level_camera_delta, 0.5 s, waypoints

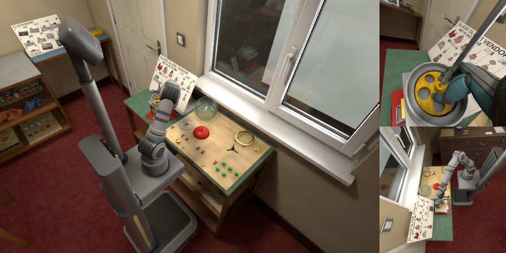R -193 961 1137, -34 94 3, 11 1 99, 31, tips 13 18 104, 20 61 106, 5 61 105. Base. Camera 1920, 0 74 68, 100 0 0

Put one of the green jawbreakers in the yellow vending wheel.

R520460495501499500499t500500500i500500500m500501500 B500500500
